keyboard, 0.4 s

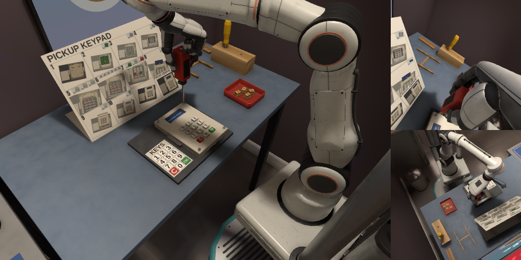R -43 479 755, -3 100 0, 72 2 70, 35, tips 21 37 176, 34 93 178, 9 94 178, -14 61 80, -31 59 72. Base. Camera 1542, 1 73 69, 100 -1 0

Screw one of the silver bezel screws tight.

> f1 x15
